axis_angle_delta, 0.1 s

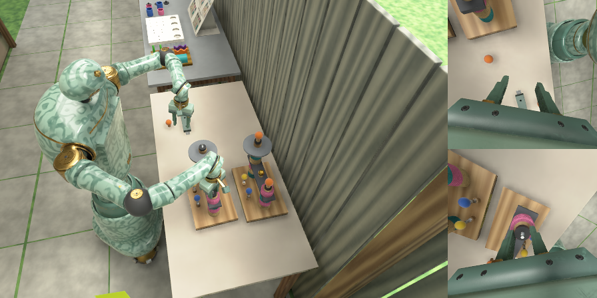R 571 -218 204, -1 0 -100, -61 -79 1, 31. L 403 149 228, -9 -12 -99, -98 21 6, 56. Base. Camera 625 -856 1309, -1 62 -79, 100 2 0

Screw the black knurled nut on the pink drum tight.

right position: -0.1 0.0 -0.2; rotation: 0.00 0.00 -1.00 28.0; gripper: 2.0
left position: 0.0 0.0 0.0
base: 0.0 0.0 0.0
